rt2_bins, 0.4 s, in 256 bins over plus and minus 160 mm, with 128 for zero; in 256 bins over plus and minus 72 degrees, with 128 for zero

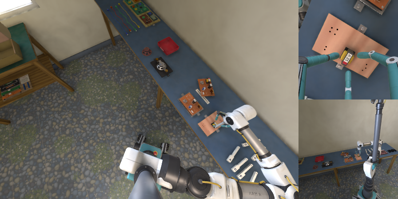R 443 -417 64, 0 0 -100, 78 -63 0, 50, tips 0 -31 200, 27 16 200, -27 16 200. Base. Camera 105 8 1009, 35 13 -93, 32 -95 -1

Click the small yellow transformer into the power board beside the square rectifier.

0 127 129 113 128 128 128 182 128 128 128 128 128 128 128 128 128 128 128 128
